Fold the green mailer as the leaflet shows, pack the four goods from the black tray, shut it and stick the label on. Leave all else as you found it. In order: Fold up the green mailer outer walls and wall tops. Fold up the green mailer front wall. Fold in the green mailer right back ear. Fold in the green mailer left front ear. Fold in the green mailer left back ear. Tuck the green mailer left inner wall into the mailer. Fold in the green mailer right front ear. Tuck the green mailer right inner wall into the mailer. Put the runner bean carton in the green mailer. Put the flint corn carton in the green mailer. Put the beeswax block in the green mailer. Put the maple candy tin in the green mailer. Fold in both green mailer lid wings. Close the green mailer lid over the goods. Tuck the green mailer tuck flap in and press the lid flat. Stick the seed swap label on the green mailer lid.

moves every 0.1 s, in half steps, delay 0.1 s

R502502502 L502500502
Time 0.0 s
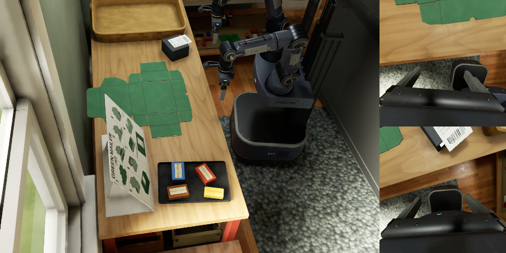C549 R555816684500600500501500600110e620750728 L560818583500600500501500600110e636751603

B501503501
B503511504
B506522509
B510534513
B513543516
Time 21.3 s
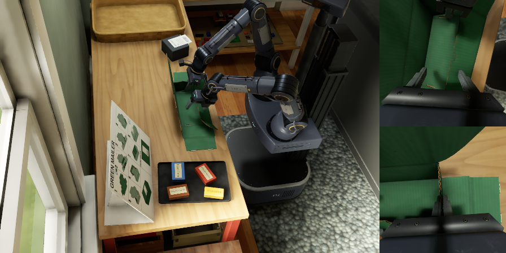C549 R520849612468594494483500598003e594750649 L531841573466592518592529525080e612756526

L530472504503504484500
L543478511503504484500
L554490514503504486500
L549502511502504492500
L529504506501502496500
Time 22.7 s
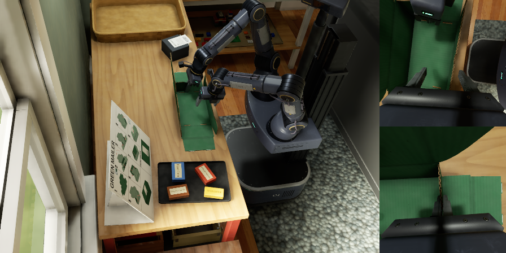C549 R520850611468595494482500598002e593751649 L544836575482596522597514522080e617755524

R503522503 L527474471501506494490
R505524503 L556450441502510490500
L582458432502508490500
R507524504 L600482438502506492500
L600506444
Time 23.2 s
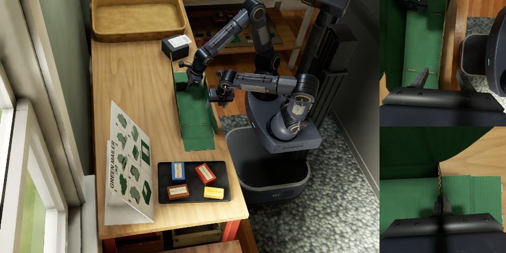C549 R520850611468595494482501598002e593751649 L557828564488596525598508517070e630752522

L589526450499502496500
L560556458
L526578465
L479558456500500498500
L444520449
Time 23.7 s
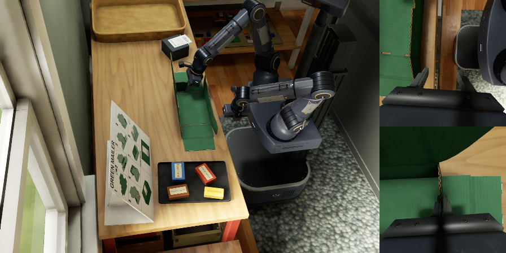C549 R520850611468595494482501598002e593751649 L572840552491596525599505515070e647749524

L432502465
L435498490
L438496519
L446496541
L455498558
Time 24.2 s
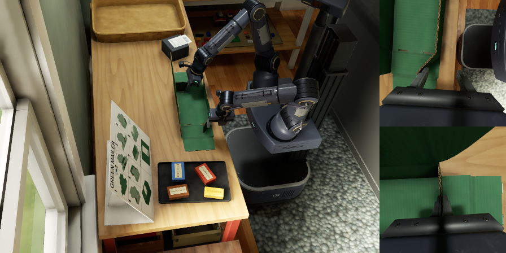C549 R520850611468594493482501598002e593751649 L554840548492596525599504515070e631753519

L466500562500500502480
L480504561500500500500
L495508560500500498460
L501508551500502498460
L505504544500502498460
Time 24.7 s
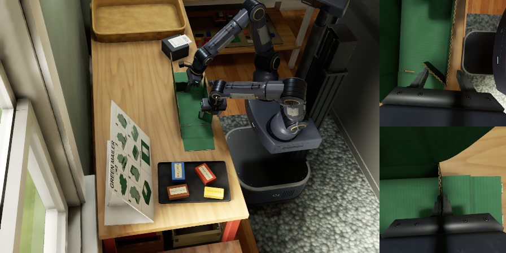C549 R520850611468595493482501598002e593751649 L548841564492597525599504515065e620756521

L502502527502500500460
L502502511502500500466
L502502502500500500500
hold
hold
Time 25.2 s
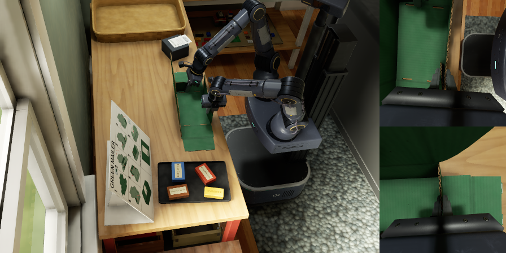C549 R520850611468595494482501598002e593751649 L548841568493597525599503515011e618756522

L502502500500500500524
hold
hold
L500502500
hold
hold
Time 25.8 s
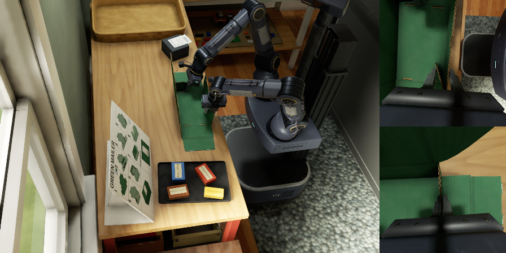C549 R520850611468595494482501598002e593751649 L548841568493597525599503515035e618756522

hold
hold
R505526503 L489492495
R503526503 L477478491
L484454488
L497434485500500500495
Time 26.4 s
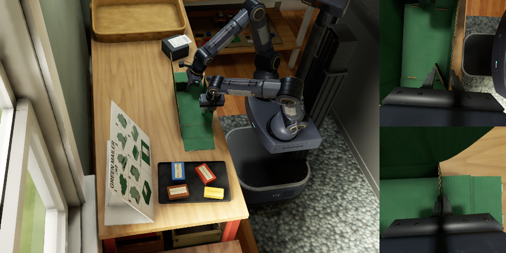C549 R520850611468595493482501598002e593751649 L545838567493597525599503515035e617756522

L492440463
L476468442502496498466
L466494439514472493500
L464510449524446485500
L463516453529434480500
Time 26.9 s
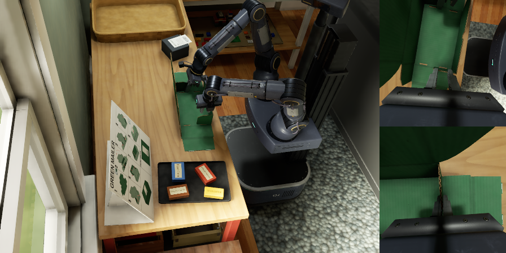C549 R520850611468595494482501598002e593751649 L540828555493595531596498529016e619756520

L465516455531432480500
L461516453531430480500
L459516452531432482500
L459514454531432482500
L461514453531432480500
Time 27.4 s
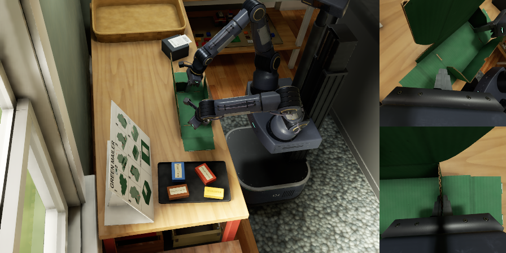C549 R520850611468595494482501598002e593751649 L529831542484585550558467575000e614761515

L458514450531432480500
L456516449531432482500
L453518455528438484500
L445520461523448487500
L433528477514466491500
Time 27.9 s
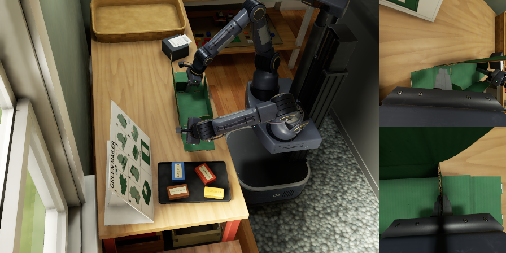C549 R520850611468595494482501598002e593751649 L517835529465574557500439579000e611766510

L428534501507486497500
L451532538502496498500
L486522564500498502500
L538510549497496505500
L580504518496494509500
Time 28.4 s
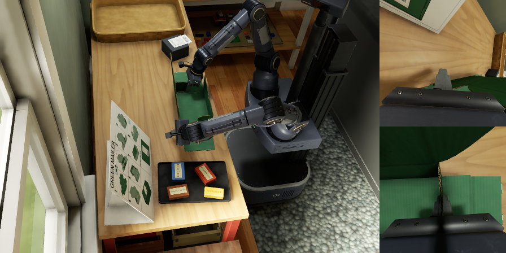C549 R520850611468595494482501598002e593751649 L506842536460572556489435576000e601773511

L587498525490492510500
L570496554482492508500
L547498576471494504500
L524502579463496500500
L505506581461496502500
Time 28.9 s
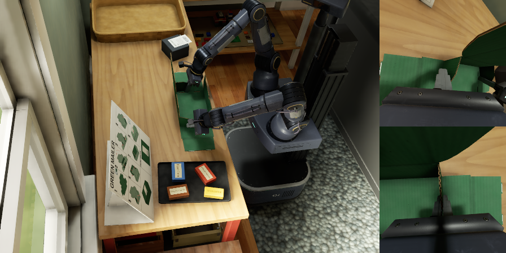C549 R520850611468595494482500598002e593751649 L523842548451578540488449585000e618758517

L492510576463496502500
L467510558471498502500
L444506541477500503500
L455504521487500501500
L484500509
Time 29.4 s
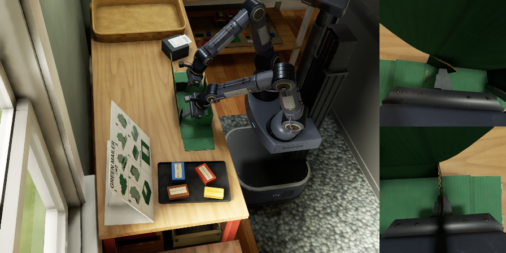C549 R520850611468595494482501598002e593751649 L516843563449584516487473596000e612753538

L525490489504500499500
L555474473511502494500
L555452455517504487500
L540436441520506484500
R503524503 L537446426519508486500
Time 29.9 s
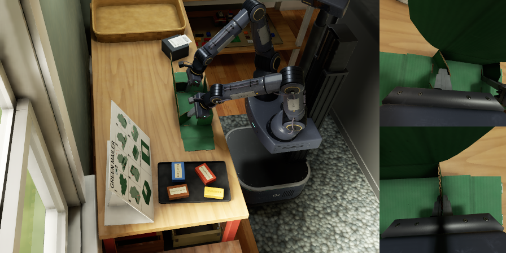C549 R520850611468595494482501598002e593751649 L524835557455586524486466593000e619752532

R503522503 L544466413519508488500
L543486407519508490500
L540498402519508490500
L532514402517508489500
L522528407517506489500
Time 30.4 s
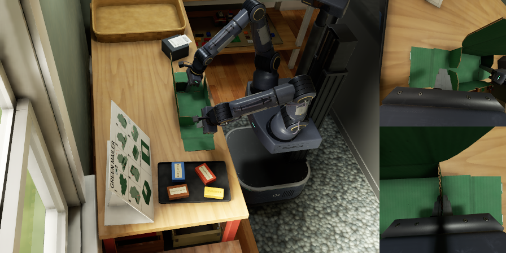C549 R520850611468595494482500598002e593751649 L535829532466584542489452587000e627753521

L517542412514506491500
L512554425512506492500
L508568444510504494500
L505572466
L503550484500500498500
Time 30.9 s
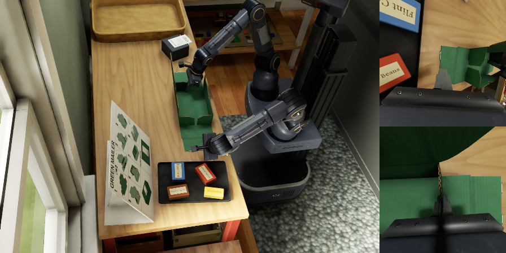C549 R520850611468595494482500598002e593751649 L538843512475581553489443581000e618762511

L503522497
hold
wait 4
L500500502
hold
hold
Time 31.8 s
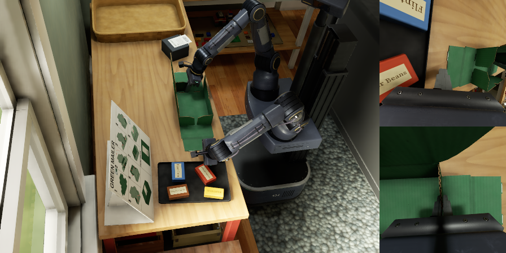C549 R520850611468595494482500598002e593751649 L538847511475581553488443581000e615764509

hold
R503522503496500491500 L500504502
R503522503488498491500 L500506502
R503522503484498490500
R503522503486500491500 L501502504
L499504514
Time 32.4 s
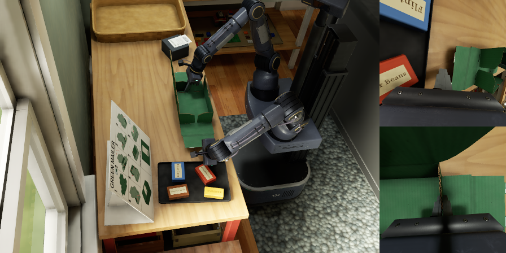C549 R519850611470594486481508598002e592751653 L538848511475581553488443581000e615764509

L497504524
L496502530
L497500530
R503522503505498495500 L499496524
R503522503513498497500 L499486516
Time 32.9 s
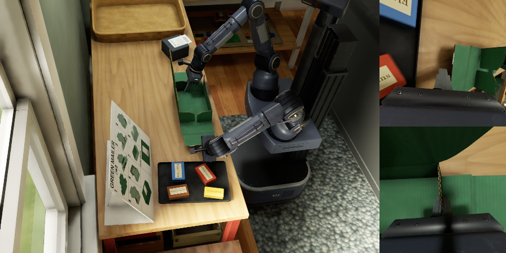C549 R519850611470594484482511598002e592751654 L537848517475581553488443581000e615763511

R503522503517500496500 L498458520
R503522503515500495500 L495432534500500500520
L494424546
R503522503 L492430554502500502540
L492446558500496508500
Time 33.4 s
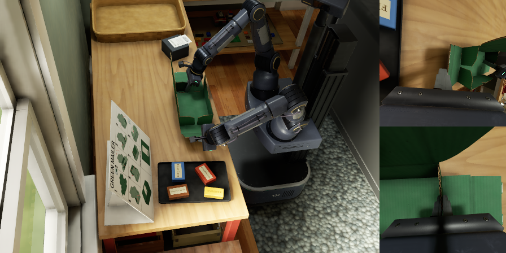C549 R519850611468595493482501598002e593751649 L536835524475581553488443581000e620758515

L492464556499490514540
L490476553498486518540
L489482551498486520540
L487490550496488520526
L487496550496488520500
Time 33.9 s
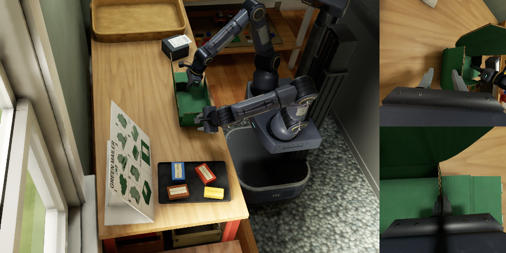C549 R519850611468595493482501598002e593751649 L534825538460577549488443581053e629753521

L489504549492488519500
L489508549486488517500
L492514547483490513500
L494520544481492510500
L495530542480494508500
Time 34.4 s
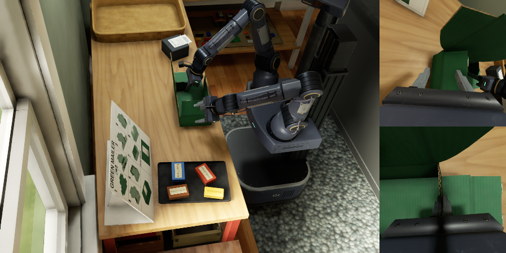C549 R519850611469595493482501598002e593751649 L531826551443574536488449585064e634750525

L495538540478496505494
L492544529477498501500
L490548518474500496484
L487548501470500496500
L486550499469502493490
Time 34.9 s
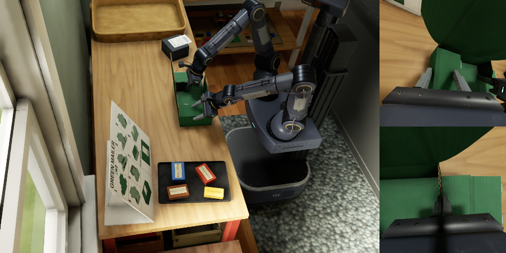C549 R519850611468595494482501598002e593751649 L529834558439577518487467593050e629748533

L487552495469500493500
L491548496469500493492
L492538492473500494500
L491528494480500496490
L492518488490500498490
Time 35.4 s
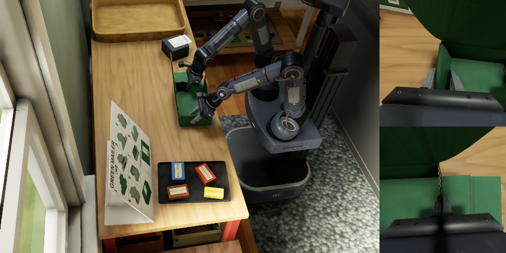C549 R519850611468595494482500598002e593751649 L526844557442582496486495599034e620748550

L496510491498502500480
L499506487500500500500
L499502496
L498500500
L498496500
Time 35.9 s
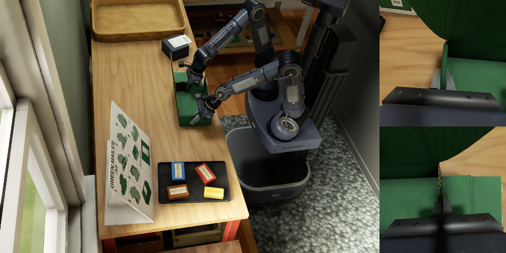C549 R519850611468595494482500598002e593751649 L526845554443582492486500599009e619748551

hold
hold
hold
R504518501503498495512 L498510500
R504514501 L498522500
R504510501 L498528500
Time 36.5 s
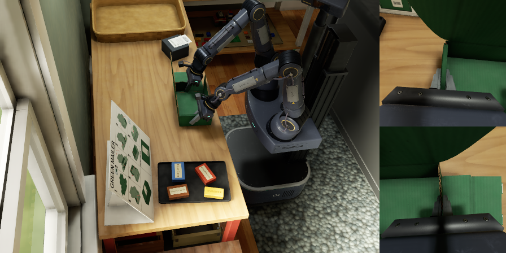C549 R519850611469595494482501598002e593751649 L526845554443582492487500599009e619748551

R504506501 L500538500
R504502499 L500540500
R500498502 L500540498
hold
R500500500500500498500
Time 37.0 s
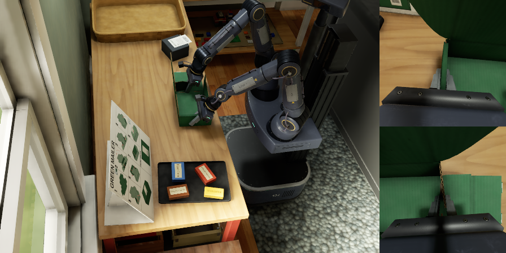C549 R520849611470595494481500598014e592751649 L525847554442581492487500599009e618749552

hold
hold
hold
hold
R498502500
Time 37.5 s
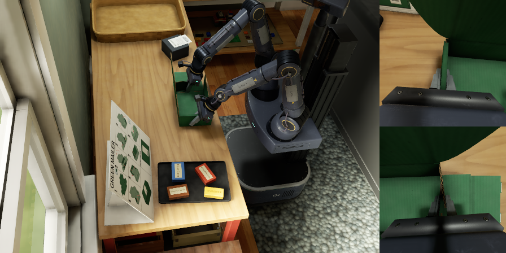C549 R520849612471596494482500598014e592751649 L526847554443582492486500599009e617749552

hold
R498504500
hold
hold
hold
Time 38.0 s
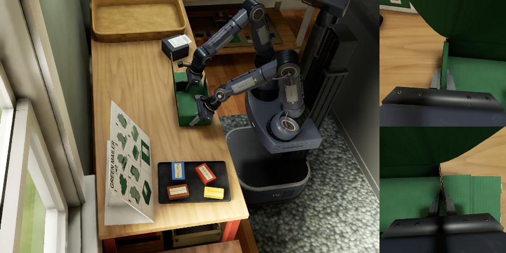C549 R520849612471596494482500598014e592751649 L526847554443582492486500599009e617749552

L498534498500500500505
L498534498500500500503
L498536498
hold
hold
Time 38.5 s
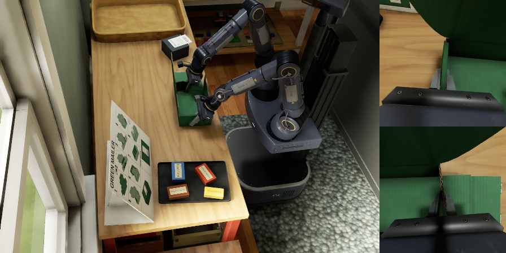C549 R520849612471596494482500598014e592751649 L526847554444582492486500599009e617749552

hold
L497530495
L495526495
L495526495496498507500
hold
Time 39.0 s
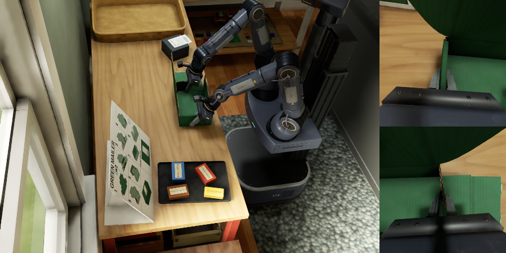C549 R520849612471596494482500598014e592751649 L526848554446584494487499599013e617749549

hold
hold
R520474504 L495518497496498507494
R537444510497502497500 L493508496
R546432514493502492500
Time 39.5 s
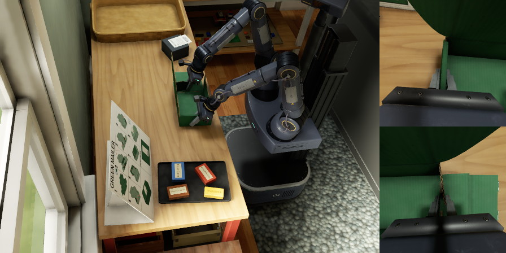C549 R522845612471596494482500598014e594750650 L526848554445583494487499599012e617749550

R546436514490504488500 L495510497
R548436515487504483500
R551442519484504480486
R563470528483502482500
R580498536485500484500
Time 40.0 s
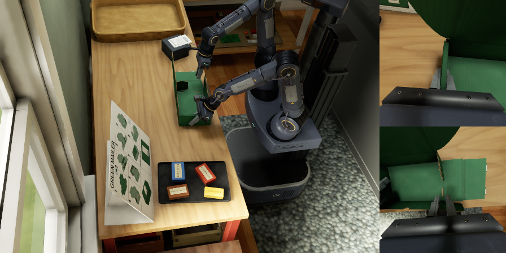C549 R535828617484597483486514598014e606747665 L525847554444582493487500599009e617749551

R586512539487498485500
R582518538487498485500
R553548530
R514574519
R466564517
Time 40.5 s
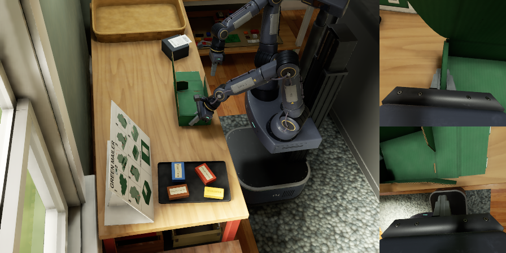C549 R553835626494596473487526596000e618748679 L525847555444582493487500599009e617749551

R429540517500500500500
R421518505
R431504487e449504452
R447498464
R457496444 L499512496500500502500
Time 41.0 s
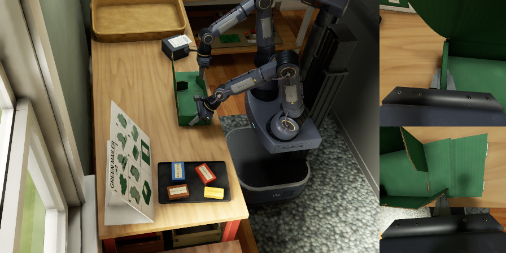C549 R537842626495596473487526596000e604748668 L525847555444583492487500599009e617749551

R466496433
R471498428
R497500432
R527502442
R551504456
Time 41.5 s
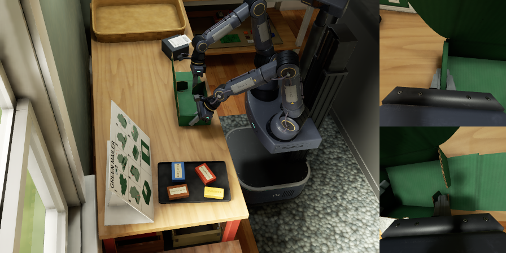C549 R531842609495596474487526596000e595750657 L525847554444583493487500599009e617749551

R558506468
R540506484
R513502497
R475490511
R447474527498500500500
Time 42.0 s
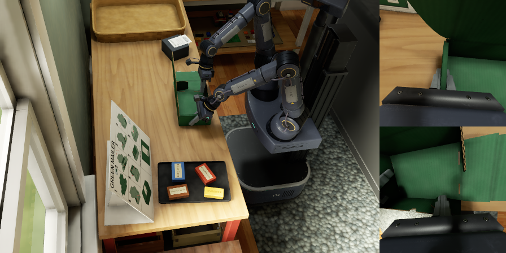C549 R539842603495596473487526596000e600748657 L525847555444583493488500599009e617749551

R443450545490500500500
R457436558481502502500 L500512492
R461448575477502503500 L502512474
R465476586477502501500 L504512452
R467498595475502501500 L507512438
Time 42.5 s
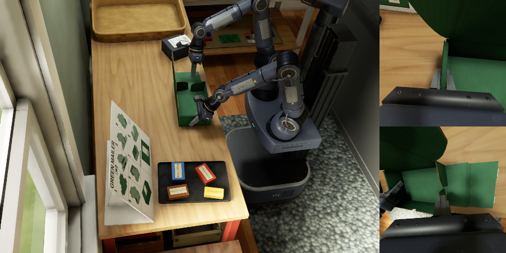C549 R526829619493592460488539591000e599749665 L525847552444583493487499599009e617749550

R472512598475504503500 L509512441
R480528590479504504500
R486540575483502502500 L503512488
R490558555489500502500
R494564536494500501500
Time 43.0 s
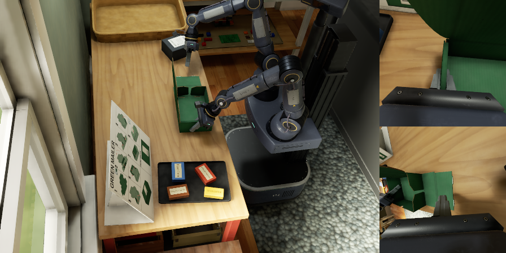C549 R520835643491582443489556582000e596752674 L526847545444583493487500599009e619749544

R499544514
R501518504
hold
hold
hold
hold
